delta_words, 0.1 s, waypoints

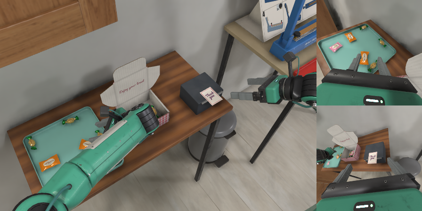R 276 671 554, -72 53 45, 65 28 71, 110. L -201 768 447, -78 61 15, 20 1 98, 50. Base. Camera 1651, 0 81 59, 100 0 0

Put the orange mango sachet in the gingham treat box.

R right 0 L left 11 down 1 near 8 ccw 4 tipleft 1 B500500500
